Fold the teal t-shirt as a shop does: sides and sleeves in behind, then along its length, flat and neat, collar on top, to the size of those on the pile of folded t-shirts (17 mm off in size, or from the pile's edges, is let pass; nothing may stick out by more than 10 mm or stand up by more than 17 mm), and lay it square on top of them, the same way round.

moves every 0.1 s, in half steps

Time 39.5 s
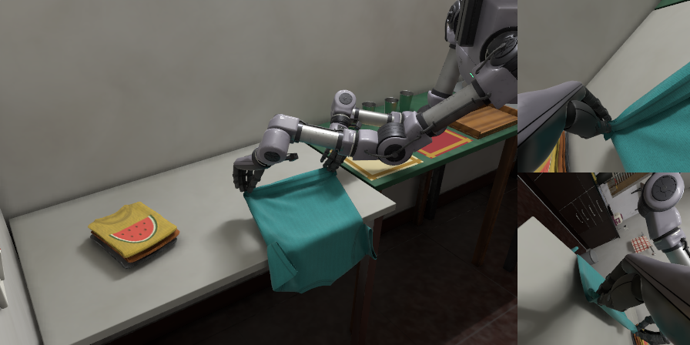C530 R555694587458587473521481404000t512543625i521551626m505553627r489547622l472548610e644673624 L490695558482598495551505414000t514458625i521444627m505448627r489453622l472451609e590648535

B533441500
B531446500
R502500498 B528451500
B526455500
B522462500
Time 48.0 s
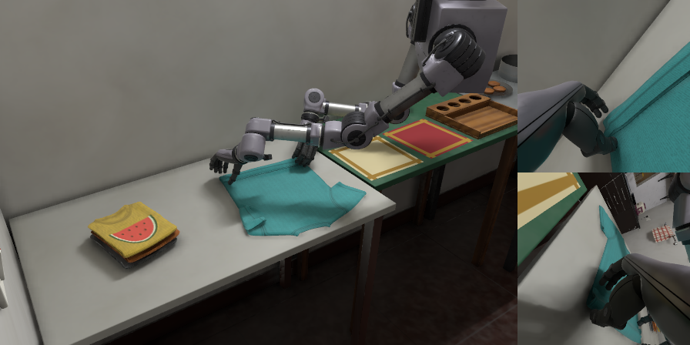C530 R535714632455588489525501403045t515517624i523577625m505577625r487577622l466577609e625682667 L470713603468594507545521413046t515483624i523423625m505423625r486423621l466423609e572658576

R491498517504500502500 L495498516507498508500
R491498521504500502500 L493498518507498508500
R491498521 L493498520507500508500
R491498521504500500500 L491498519507500508500
R491498519 L491496519506500506500
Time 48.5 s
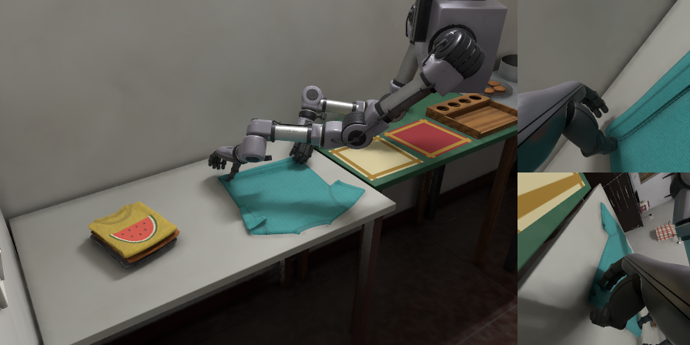C530 R533714637454588492525504403045t515517624i523577625m505577625r487577622l466577609e623681671 L467713608462592512544529415046t515483624i523423625m505423625r486423621l466423609e573658577

R491498519 L491496519506498506500
R491498519502500502500 L493496518506498506500
R491498521504500502500 L495498516506500506500
R491498519 L493496516506500506500
R491498517502500500500 L493496514507498508500
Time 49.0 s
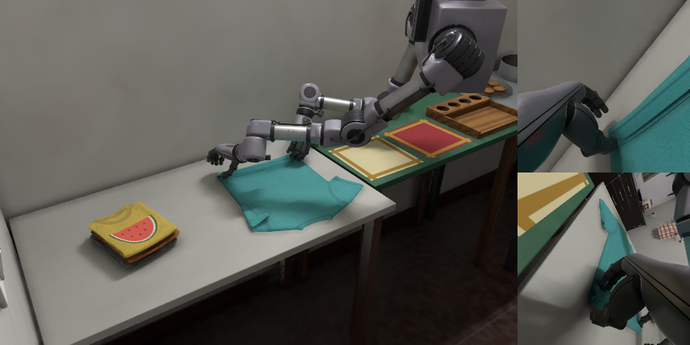C530 R531713642454588493525506403045t515517624i523577625m505577625r487577622l466577609e621681674 L465712613457589516543536417046t515483624i523423625m505423625r486423621l466423609e572657578

R493498516502500500500 L493496516506498506500
R493498516504500502500 L495500516504500506500
R493498514 L493498514504500506500
R493498514 L495498512504500506500
R495500514502500500500 L495498514506500504500
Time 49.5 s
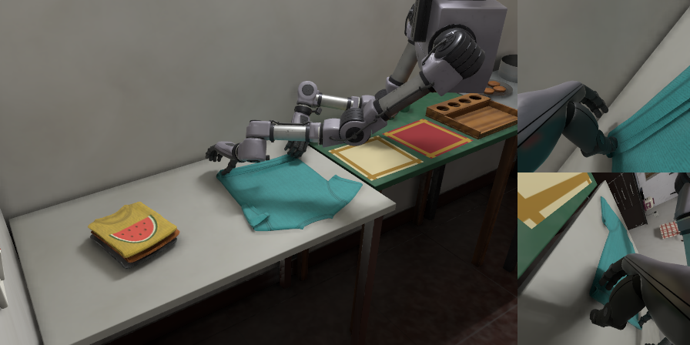C530 R529713646453588495525508404045t515517624i523577625m505577625r487577622l466577609e619680677 L464711617452586520542542419046t515483624i523423625m505423625r486423621l466423609e572656579

R495500514 L497500514504500504500
R495500512 L495498512504498504500
R495500510502500500500 L497500510
R495500510 L497500510504500504500
R495498508 L497498508504500504500
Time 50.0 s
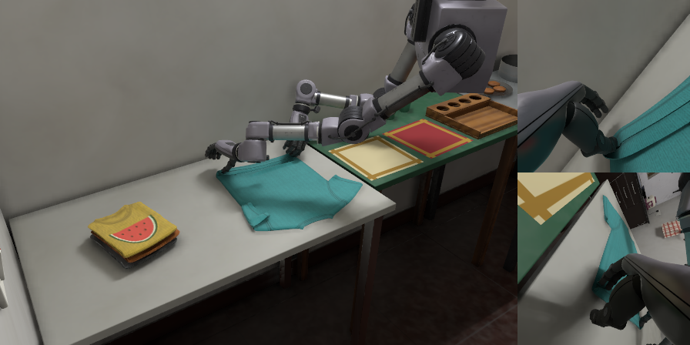C530 R527713649453588496525509404045t515517624i523577625m505577625r487577622l466577609e617680680 L463711620450583523541546421046t515483624i523423625m505423625r486423621l466423609e571655580

R497498508 L496498506
hold
L498500502
hold
hold
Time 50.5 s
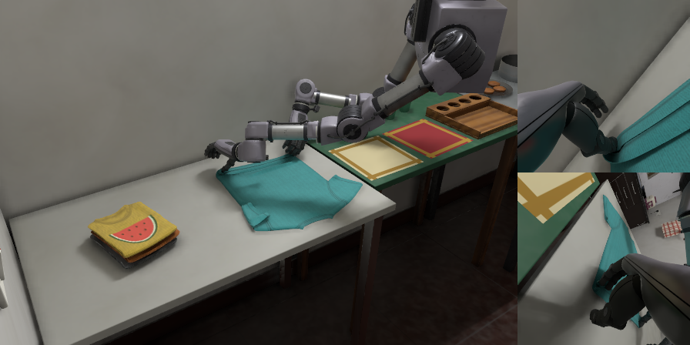C530 R527712650453588496525509404045t515517624i523577625m505577625r487577622l466577609e617680681 L462711621449583523541547421046t515483624i523423625m505423625r486423621l466423609e570654580

hold
hold
hold
R498498502502502502500 L500498500502500502500
R498494502504502502500 L500494502
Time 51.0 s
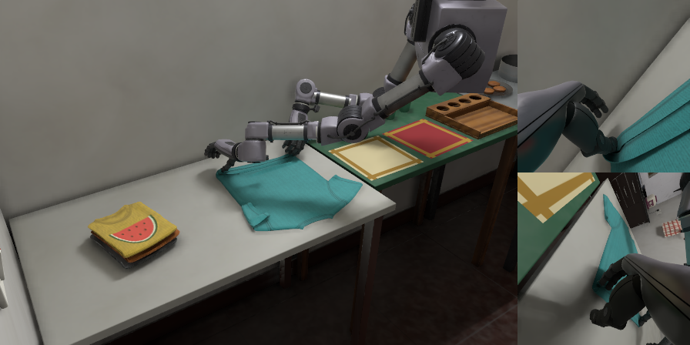C530 R527712650452588498524511404045t515517624i523577625m505577625r487577622l466577609e617680681 L462710621449583524540547422046t515483624i523423625m505423625r486423621l466423609e570654580

R498492504506502502500 L498492504502500502500
R498490504506502502500 L498490506502500502500
R498490506504504502500 L496490504504500502500
R498490506504504502500 L498492504504500502500
R497492508506504502500 L496490506504500502500
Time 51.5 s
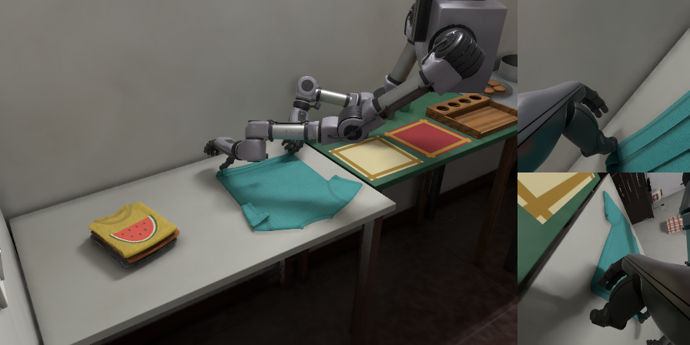C530 R527710652451587503522515404045t515517624i523577625m505577625r487577622l466577609e617680680 L461708622448581526540550423046t515483624i523423625m505423625r486423621l466423609e570655580

R495490510508506501500 L495492508504500502500
R493490512510506501500 L493490511504500502500
R493492514510506503500 L495492510504500502500
R493492514510506503500 L495492510504500502500
R493492514510508501500 L495492510504500502500
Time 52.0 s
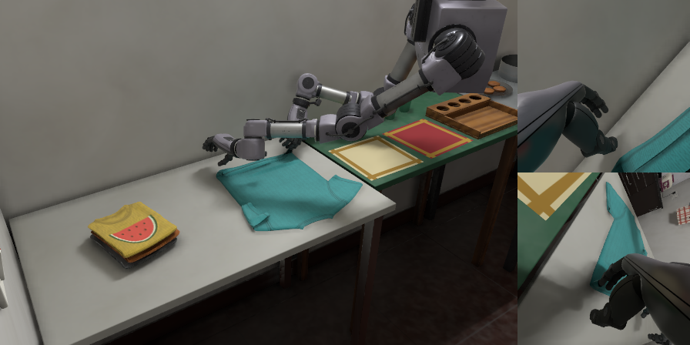C530 R525707656450585513516524404045t515517624i523577625m505577625r487577622l466577609e617680680 L460706625446579529539554425046t515483624i523423625m505423625r486423621l466423609e569653580

R493488512508508501500 L495490510
R493488511506506502500 L495488508502500502500
R497486510506506500500 L497488508
R497486508506506500500 L496488506
R496484506504506502500 L496486506
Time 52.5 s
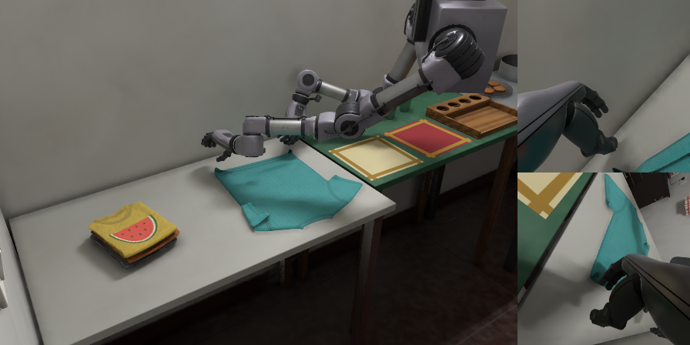C530 R523704659450584521510530405045t515517624i523577625m505577625r487577622l466577609e616679680 L459703627446578530538555426046t515483624i523423625m505423625r486423621l466423609e568652581

R496486506504504502500 L496486504
R498488506504504500500 L498488504
R498488502502504500500 L498490504
R498492500 L500494502
hold
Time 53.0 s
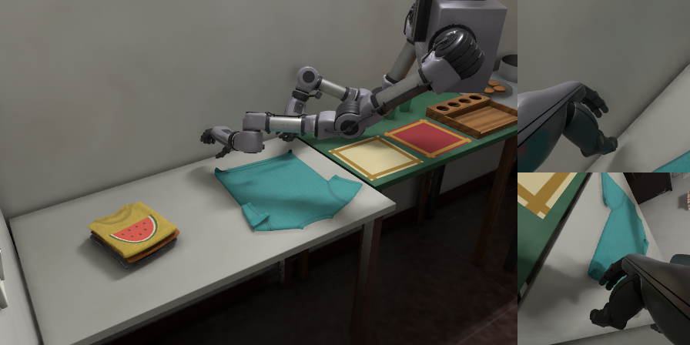C530 R523701660451584524507531405045t515517624i523577625m505577625r487577622l466577609e615679680 L458700627446578530538555426046t515483624i523423625m505423625r486423621l466423609e568652582

hold
hold
R506500494498500500500 L503500492496500496500
R511500485494498498500 L509500483493500492500
R515502479490498499500 L514500475489500489500
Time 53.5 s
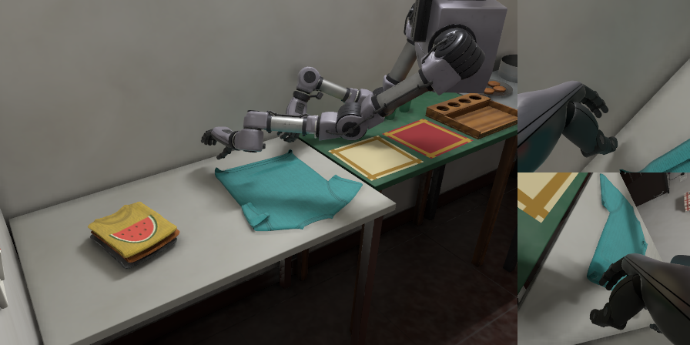C530 R524701658451584521508529405045t515517624i523577625m505577625r487577622l466577609e616679679 L460700625448581527540551424046t515483624i523423625m505423625r486423621l466423609e570653582

R515502477488498499500 L516500473487500487500
R516502475488498499500 L516498469487500485500
R520500473486498499500 L516500467487498485500
R520502471486498497500 L518500463485498483500
R520502471486498497500 L520502465483500483500
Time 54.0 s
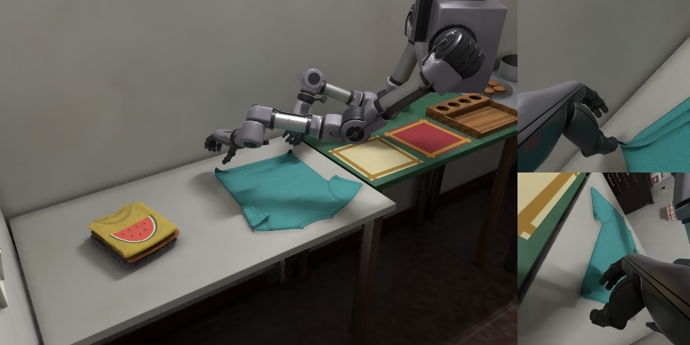C530 R529702650452587510510517402045t515517624i523577625m505577625r487577622l466577609e619680677 L465701616460590516547535419046t515483624i523423625m505423625r486423621l466423609e573657582

R520502471486498499500 L518500465483500483500
R520500471484498499500 L520500465483500483500
R520502471484498499500 L520500465485500483500
R518504473486498497500 L518502467485500483500
R518502473488496499500 L516502467485500485500
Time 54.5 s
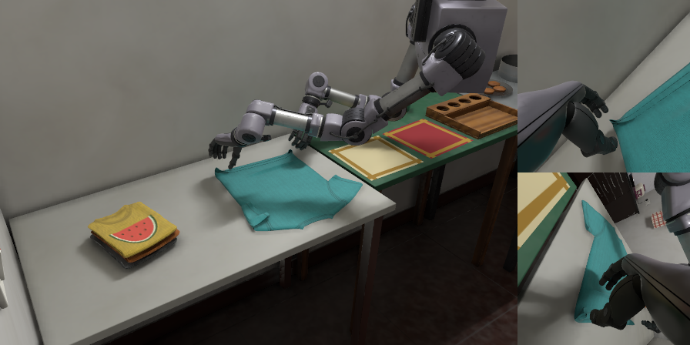C530 R534702642453588498512504401045t515517624i523577625m505577625r487577622l466577609e624682674 L470701607474597503550516415046t515483624i523423625m505423625r486423621l466423609e573657581

R517502477488496499500 L514500471487500487500
R515502479490498499500 L512500475489500489500
R511500483492500499500 L511500479491500489500
R507500489494500498500 L505500488
hold
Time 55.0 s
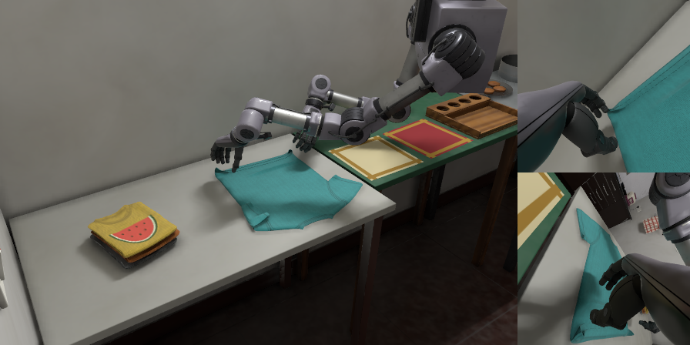C530 R537702638454588491513496401045t515517624i523577625m505577625r487577622l466577609e627682672 L473701601482598496551506414046t515483624i523423625m505423625r486423621l466423609e571656580

hold
hold
L500500500
B509497496
B521492489
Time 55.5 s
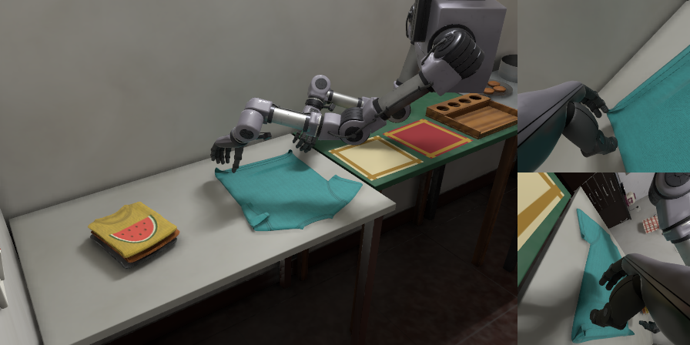C530 R537703639455589491513496401045t515517624i523577625m505577625r487577622l466577609e627682673 L472702603483598496551505414046t515483624i523423625m505423625r486423621l466423609e570656580

B531488485
B530488486
B518493491
R506502496500500500500
hold
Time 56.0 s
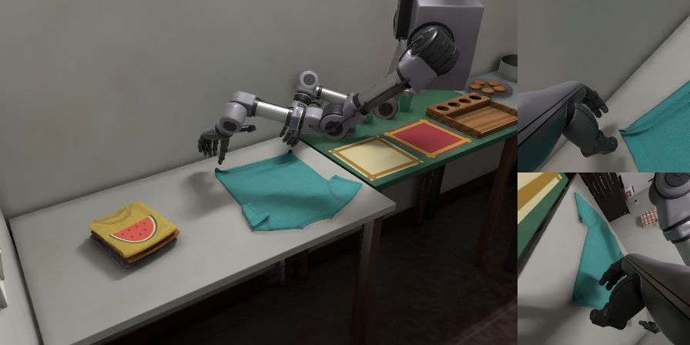C530 R527703648454588493509496400045t515517624i523577625m505577625r487577622l466577609e618682679 L461701614482598497548505412046t515483624i523423625m505423625r486423621l466423609e559656589

hold
hold
hold
hold
R502506500 L502506500
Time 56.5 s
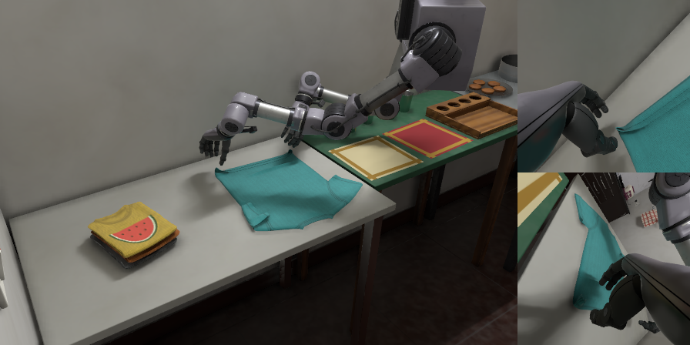C530 R528703648454588493509497400045t515517624i523577625m505577625r487577622l466577609e619682678 L462702614482598497548506412046t515483624i523423625m505423625r486423621l466423609e559656588

R500512500 L500510500
R500516500 L500516500
R500518498 L500520498
R500520500 L500522500
R500522500 L500520500
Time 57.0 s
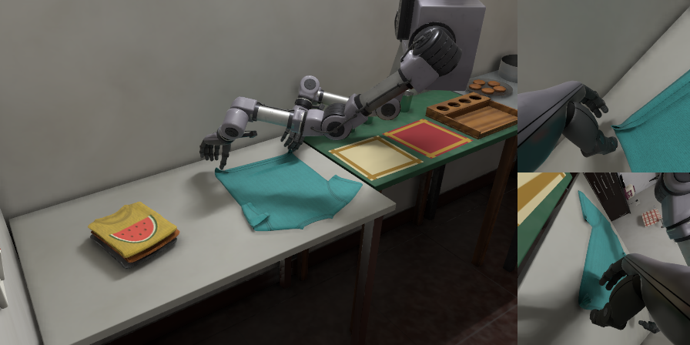C530 R527707648454588493509497400045t515517624i523577625m505577625r487577622l466577609e620683678 L462706614482598497548506412046t515483624i523423625m505423625r486423621l466423609e559656588

R500522500 L500522500
R500520498 L502522498
R500520498 L500520500
R500520500 L500520500
R500518502 L500518500
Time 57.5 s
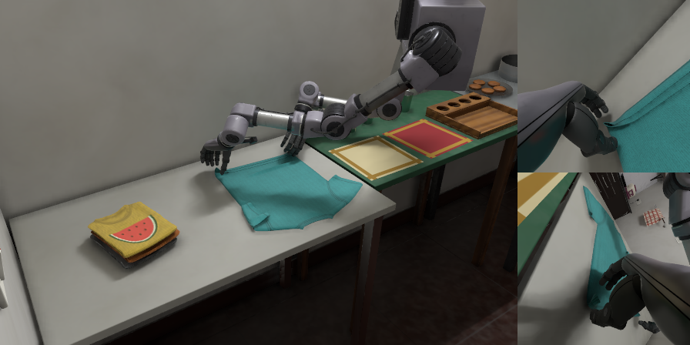C530 R527712648454588493509497400045t515517624i523577625m505577625r487577622l466577609e621683678 L462712614482598497548506412046t515483624i523423625m505423625r486423621l466423609e559656588

R500514500 L500514500498500500500
L500508500
R500502500
hold
hold
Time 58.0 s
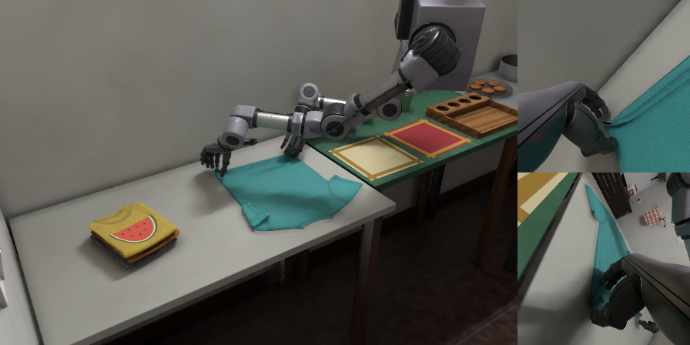C530 R527714648454588493509497400045t515517624i523577625m505577625r487577622l466577609e621683678 L462713614482598496548505412046t515483624i523423625m505423625r486423621l466423609e559656588

Rt500502500i500498500m500498500r500498500l501498500 Lt500498500i500501500m500502500r500501500l501503500
Rt500505500i500495500m500495500r500495500l501495500 Lt500495500i500505500m500505500r500505500l501506500
Rm500495500l501494500 Lm500505500l501506500
Rt500504500i500495500m500495500r500495500l501495500 Lt500496500i500505500m500505500r500505500l501505500
Rt500504500i500495500m500495500r500495500l501495500 Lt500496500i500504500m500505500r500504500l501505500
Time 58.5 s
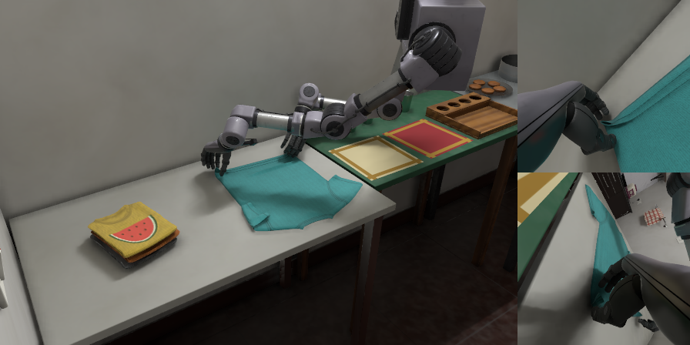C530 R527714648454588493509497400034t515522624i523571625m505571625r487571622l467571609e621683678 L462713614482598496548505412035t515479624i523428625m505429625r487428621l467430609e559656588

Rt500504500i500495500m500495500r500495500l501495500 Lt500496500i500504500m500505500r500504500l501505500
Rt500504500i500495500m500495500r500495500l501495500 Lt500496500i500504500m500505500r500504500l501505500
Rt500504500i500495500m500495500r500495500l501495500 Lt500496500i500504500m500505500r500504500l501504500
Rt500504500i500495500m500495500r500495500l501496500 Lt500496500i500504500m500505500r500504500l501504500
Rt500504500i500495500m500495500r500495500l501496500 Lt500496500i500504500m500505500r500504500l501504500
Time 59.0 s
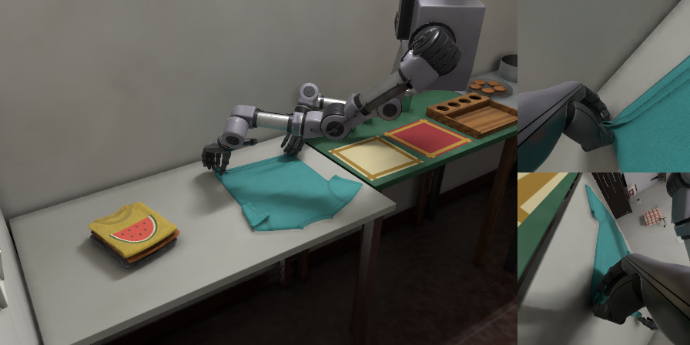C530 R527714648454588493509497400021t515527624i522563625m505563625r488563622l469563609e621683678 L462713614482598496548505412022t515473624i522435625m505437625r488434621l469437609e559656588

Rt500504500i500495500m500495500r500495500l501496500 Lt500496500i500505500m500505500r500504500l501504500
Rt500505500i499495500m500495500r500495500l501496500 Lt500496500i500505500m500505500r500504500l501504500
Rt500505500i499495500m500495500r500495500l501496500 Lt500496500i500505500m500505500r500504500l501504500
Rt500505500i499494500m500495500r500495500l501495500 Lt500495500i500505500m500506500r500504500l501504500
Rt500505500i499494500m500494500r500495500l501495500 Lt500495500i500505500m500506500r500504500l501504500
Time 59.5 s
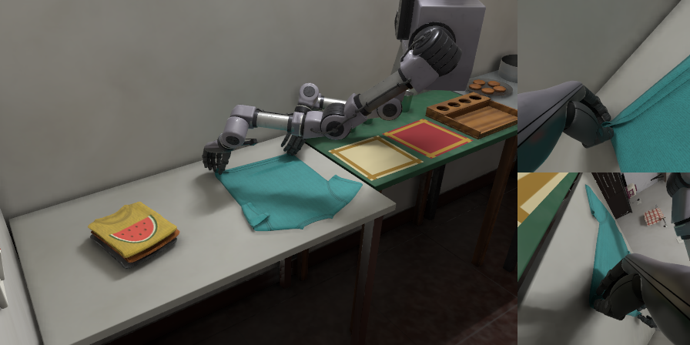C530 R527714648454588493509497400006t515534624i521556626m505555626r489555622l470557609e621683678 L462713614482598496548505412008t515466624i521442625m505445626r488441621l470443609e559656588

Rt500505500i499494500m500494500r500495500l501495500 Lt500495500i500505500m500506500r500504500l501504500
Rt500505500i499494499m500494500r500495500l501495500 Lt500495500i500505500m500506500r500505500l501505500
Rt500505500i499494499m500494500r500495500l501495500 Lt500495500i499505500m500506500r500505500l501505500
Rt500506499r500495500l501495500 Lt500495500i499506500r500505500l501505500
Rt500507499 Lt500493500i499507499m500503499r500505500
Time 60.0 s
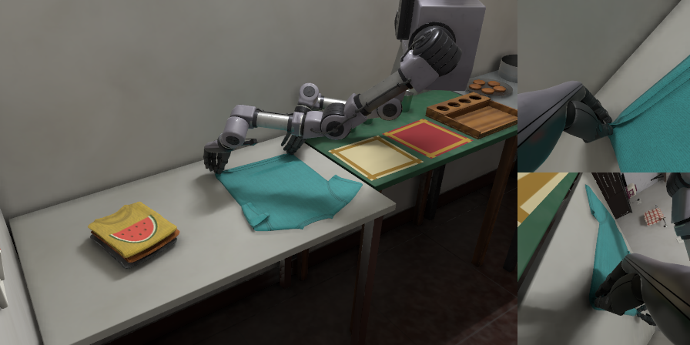C530 R527714648454588493509497400000t515537625i521551626m505547626r489548622l472549610e621683678 L462713614482598496548505412000t515463626i521447626m505451627r489448622l471450609e559656588

Rt501510497i500494498m500497498 Lt500495499i500504499r500505500
Rt503525490i499486494m500494496 Lt502479492i499512495m500507496r500505500
Rt506538480i498479490m500490494 Lt504464483i498520491m500511494
Rt507542476i498476488m500489494 Lt506456475i498525488m500513492
Rt507538478
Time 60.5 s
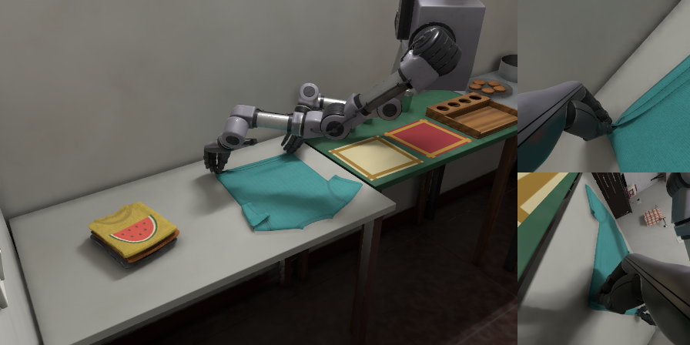C530 R527714648454588493509497400000t513544623i520545624m505548626r489547622l472548609e621683678 L462713614482598496548505412000t514461625i521449626m505452626r489453622l472451609e559656588

hold
Rm500487492
hold
hold
hold
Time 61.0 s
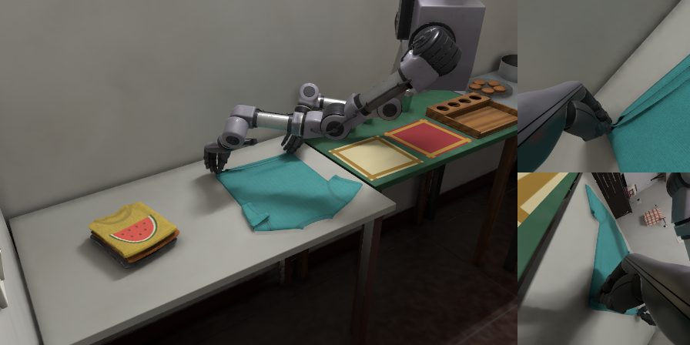C530 R527714648454588493509497400000t512545623i520545624m505549627r489547622l472548609e621683678 L462713614482598496548505412000t513460625i521449626m505452626r489453622l472451609e559656588

hold
hold
hold
hold
hold
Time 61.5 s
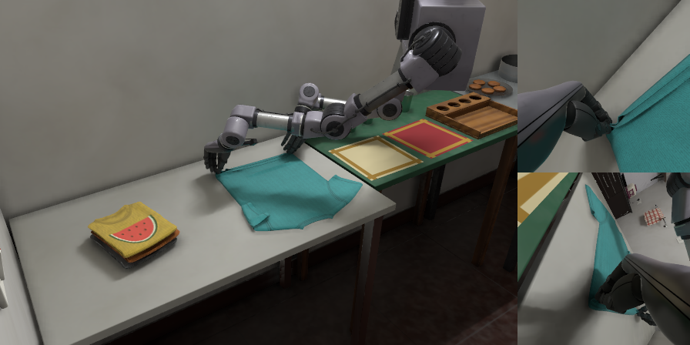C530 R527714648454588493509497400000t512545623i520545624m505549627r489547622l472548609e621683678 L462713614482598496548505412000t513460625i521449626m505451626r489453622l472451609e559656588

hold
hold
hold
hold
hold
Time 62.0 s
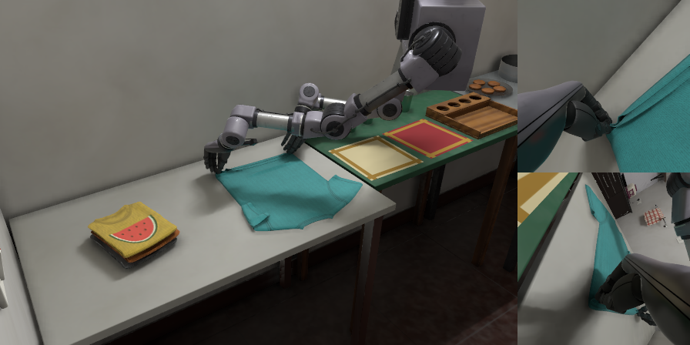C530 R527714648454588493509497400000t512545623i520545624m505549627r489547622l472548609e621683678 L462713614482598496548505412000t513460625i521449626m505451626r489453622l472451609e559656588

hold
hold
hold
hold
hold
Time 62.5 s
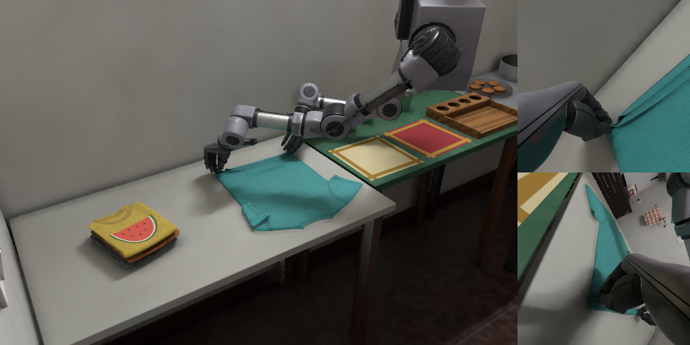C530 R527714648454588493509497400000t512545623i520545624m505549627r489547622l472548609e621683678 L462713614482598496548505412000t513459625i521449626m505451626r489453622l472451609e559656588

hold
hold
hold
hold
hold
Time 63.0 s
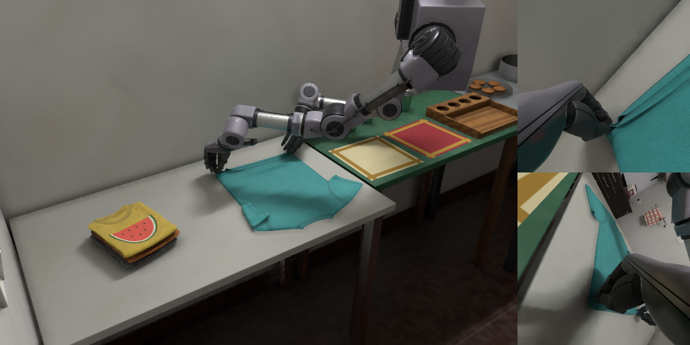C530 R527714648454588493509497400000t512545623i520545624m505549627r489547622l472548609e621683678 L462713614482598496548505412000t513459625i521449626m505451626r489453622l472451609e559656588

hold
hold
R500496500 L498496500
R502490502 L498490500
R502486504502500500500 L498486498
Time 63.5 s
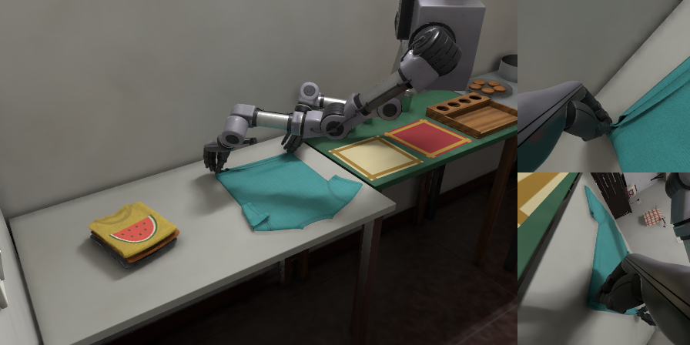C530 R527712648453588493509497400000t512545623i520545624m505549627r489547622l472548609e621683678 L461712614482598496548505412000t513459625i521449626m505451626r489453622l472451609e558656588

R502484504 L498486498
R502482502504500500500 L498484498
R500480502 L496480498
R500480502504500500500 L496480496
R500480504 L496482496
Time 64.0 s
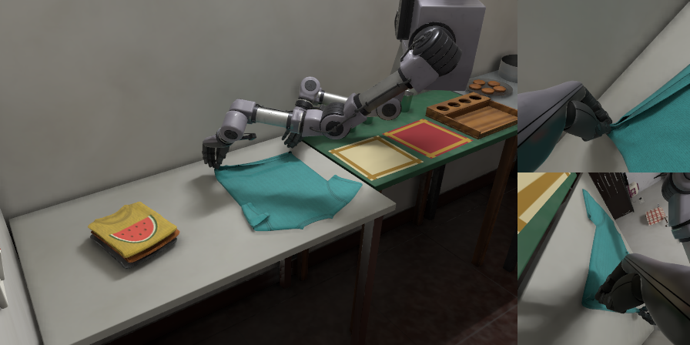C530 R528708649454588496509500400000t512545623i520545624m505549627r489547622l472548609e621683678 L461707613482598496548505412000t513459625i521449626m505451626r489453622l472451609e558655588

R502480502502500502500t503496502i501506502m500502499r500504500l499504500 L496482498
R500480502504500502500t502496501 L498482498
R500480502i500505501 L498482498
R500482502t501504498i500499499m500499499 L498484496
R500486502502500500500t501503498m500499499 L498486498
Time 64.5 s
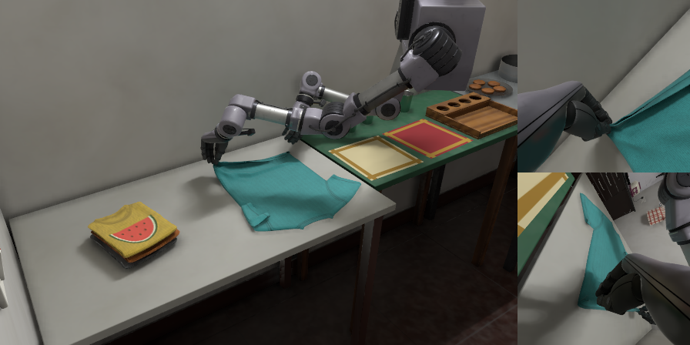C530 R528703649453588497509502400000t513542624i521551625m505551626r489551622l471552609e620683678 L460703612482598496548505412000t513459625i521449626m505451626r489453622l472451609e558655588

R500488500504500500500 L498490498
R500492500i500498500m500499500 L500494500
hold
L500500500
hold
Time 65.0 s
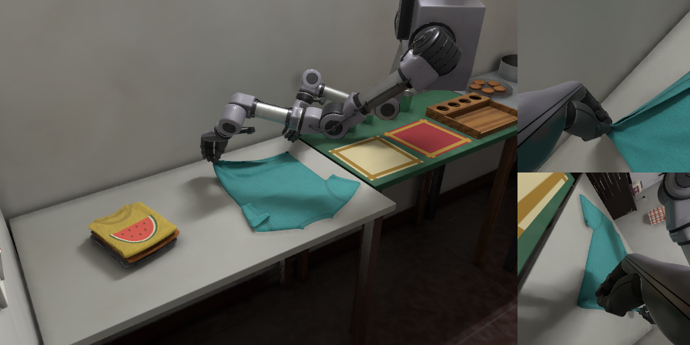C530 R528702650453588499509504400000t513542623i521551626m505551626r489551622l471552609e619682677 L460702612482598496548505412000t513459625i521449626m505451626r489453622l472451609e557655588

hold
hold
Rm500499499
hold
Rt501504499
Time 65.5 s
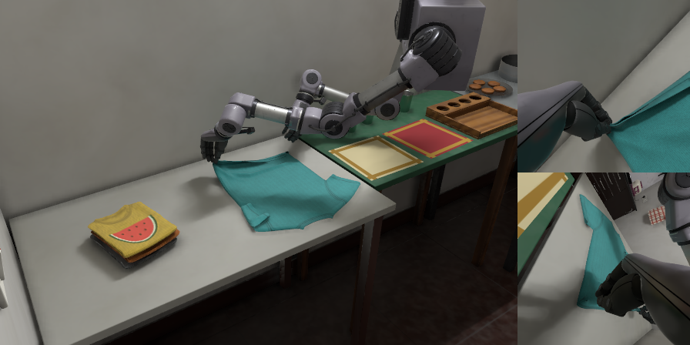C530 R528702650453588499509504400000t513542623i521551626m505551625r489551622l471552609e619682677 L460702612482598496548505412000t513459625i521449626m505451626r489453622l472451609e557655587

hold
hold
hold
hold
Rm500498499
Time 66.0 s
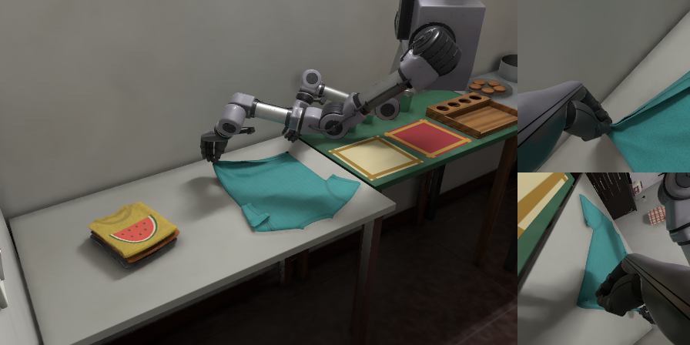C530 R528702650453588499509504400000t513542623i521551626m505551626r489551622l471552609e619682677 L460702612482598496548505412000t513459625i521449626m505451626r489453622l472451609e557655587

hold
hold
hold
hold
hold
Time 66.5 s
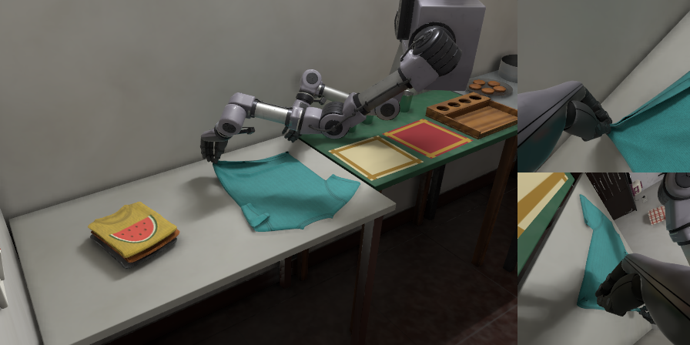C530 R528702650453588499509504400000t513542623i521551626m505551625r489551622l471552609e619682677 L460702612482598496548505412000t513459625i521449626m505451626r489453622l472451609e557655587

hold
hold
hold
hold
hold
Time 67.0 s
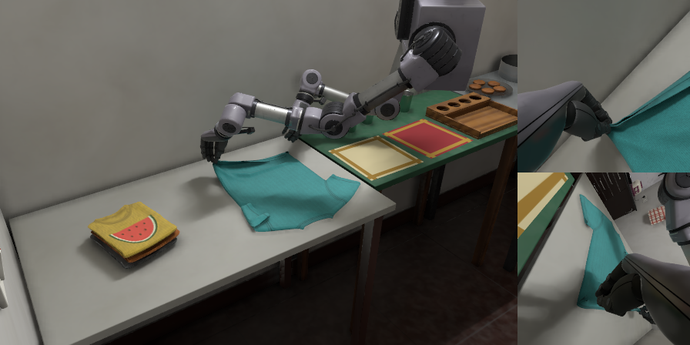C530 R528702650453588499509504400000t513542623i521551626m505551625r489551622l471552609e619682677 L460702612482598496548505412000t513459625i521449626m505451626r489453622l472451609e557655587

hold
hold
hold
hold
hold
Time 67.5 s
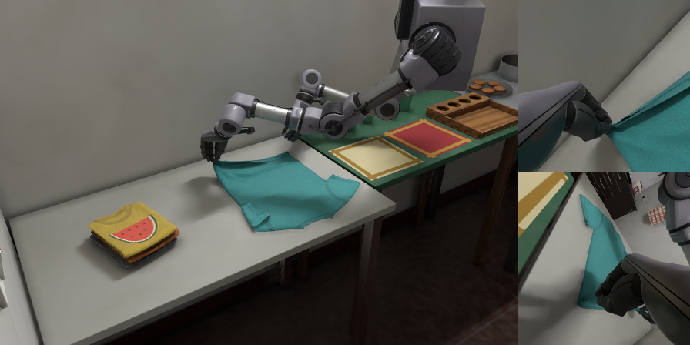C530 R528702650453588499509504400000t513542623i521551626m505551625r489551622l471552609e619682677 L460702612482598496548505412000t513459625i521449626m505451626r489453622l472451609e557655587

hold
hold
hold
R496502498498500500500
R490502497t500499500i500503500m500502500r500504500l499504500
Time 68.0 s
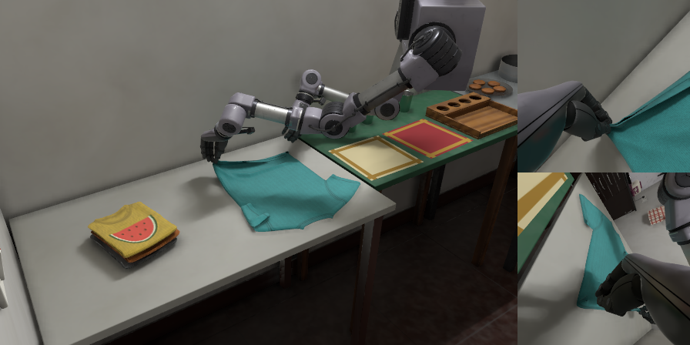C530 R528702649453588498509503400000t513542623i521551626m505551625r489551622l471552609e619682678 L460702612482598496548505412000t513459625i521449626m505451626r489453622l472451609e557655587

R488502497498500500500t500488501i501513502m500509501r499511501l498509501
R486504497498500500500t500478501i502521501m500520501r498522500l496518501
R488506497496500498500t501478501i502521500m500522501r498518500l496520500
R486504497i501515499m500515499r499510499
R486506499496502500500i501507499r499506500
